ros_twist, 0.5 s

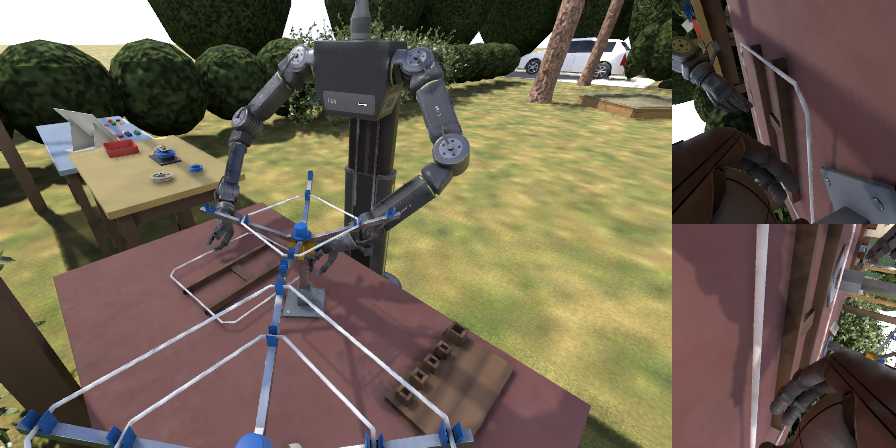R 570 -266 44, 82 -21 -54, 18 98 -10, 22, tips 13 23 104, 20 57 105, 6 57 105, -8 34 55, -18 33 50. L 536 118 71, 84 -9 -54, 15 99 7, 21, tips 13 -22 104, 20 -56 105, 5 -56 105, -8 -34 55, -18 -33 50. Base. Camera 1106 507 641, -75 -42 -52, -49 87 1

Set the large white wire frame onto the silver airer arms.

right_twist: {linear: {x: 0.000, y: -0.001, z: 0.000}, angular: {x: 0.00, y: 0.00, z: 0.00}}
right_gripper: {position: 0.022}
right_thumb: {thumb_x: 0.000, thumb_y: 0.001, thumb_z: 0.002}
right_index: {index_x: 0.000, index_y: 0.000, index_z: 0.000}
right_middle: {middle_x: 0.000, middle_y: 0.000, middle_z: 0.000}
right_ring: {ring_x: 0.000, ring_y: 0.000, ring_z: 0.000}
right_little: {little_x: 0.000, little_y: 0.000, little_z: 0.000}
left_twist: {linear: {x: 0.035, y: -0.085, z: -0.038}, angular: {x: 0.03, y: -0.01, z: -0.02}}
left_gripper: {position: 0.022}
left_thumb: {thumb_x: 0.000, thumb_y: 0.010, thumb_z: 0.002}
left_index: {index_x: 0.001, index_y: -0.007, index_z: 0.002}
left_middle: {middle_x: 0.002, middle_y: -0.008, middle_z: 0.001}
left_ring: {ring_x: 0.000, ring_y: 0.002, ring_z: 0.002}
left_little: {little_x: 0.000, little_y: 0.000, little_z: 0.004}
cmd_vel: {linear: {x: 0.000, y: 0.000}, angular: {z: 0.000}}
